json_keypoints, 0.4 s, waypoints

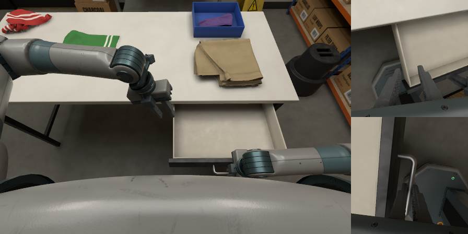R 227 -239 712, 4 0 -100, -100 -1 -4, 12. L 411 35 911, -2 -31 -95, -6 -95 31, 39. Base. Head 0 63. Camera 119 -1 1460, 45 0 -89, 0 -100 0
{"right": {"points": [221.8, -238.5, 831.8, 242.6, -238.4, 712.6, 210.7, -238.7, 711.3]}, "left": {"points": [413.0, 71.3, 1025.1, 408.8, 6.5, 920.0, 412.4, 63.0, 901.8]}, "base": [0.0, 0.0, 0.000], "head": [0.001, 1.097]}

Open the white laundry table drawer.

{"right": {"points": [206.3, -238.3, 833.2, 222.3, -237.3, 713.4, 193.6, -237.3, 713.0]}, "left": {"points": [412.6, 72.0, 1025.3, 408.4, 6.9, 920.2, 412.0, 63.4, 901.9]}, "base": [0.0, 0.2, 0.000]}
